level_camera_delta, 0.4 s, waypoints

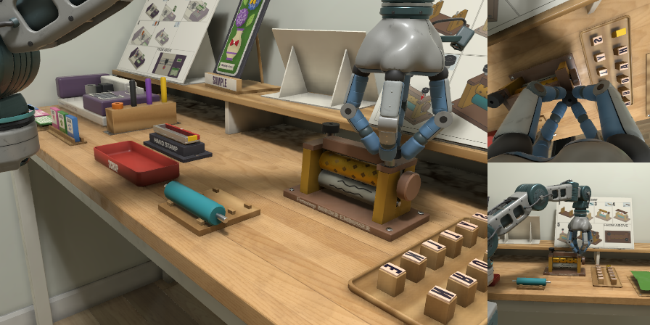R 193 160 552, 0 100 0, -41 0 -91, 21, tips 0 -20 156, 22 0 156, 0 20 156, -18 0 155. Base. Camera 280, 0 32 95, 100 -1 0

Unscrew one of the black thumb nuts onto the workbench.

R500498502500395500485t500512494i482499491m501482490r515499492 B500500500
